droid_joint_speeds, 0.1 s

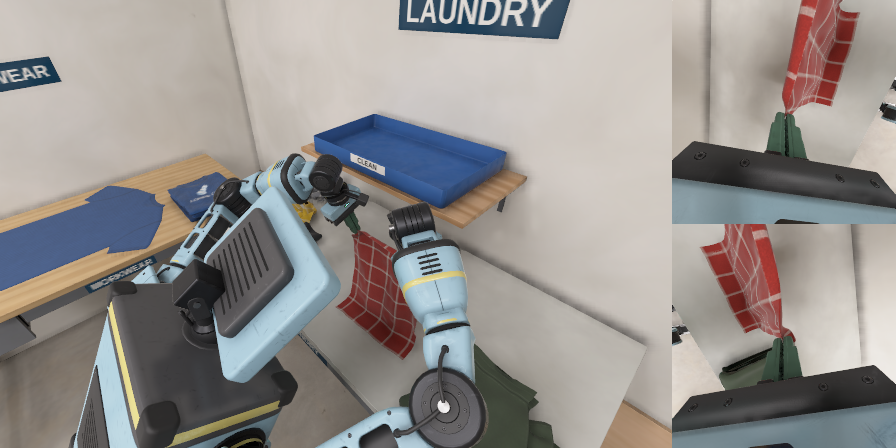R joints 150 26 -87 81 -81 91 -34, 599 -112 291, 35 12 -93, 93 0 36, 2. L joints 148 28 -84 83 97 -94 -31, 595 128 287, 34 -9 -94, -94 -5 -34, 2. Torso joints 320. Base. Camera 124 -463 860, 46 66 -59, 80 -60 -6

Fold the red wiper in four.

[-0.20, -0.04, -0.09, -0.11, -0.25, -0.28, -0.08, 0.96, -0.20, -0.02, -0.09, -0.04, -0.32, 0.30, -0.08, 1.00, 0.000, 0.000, 0.000, 0.00]
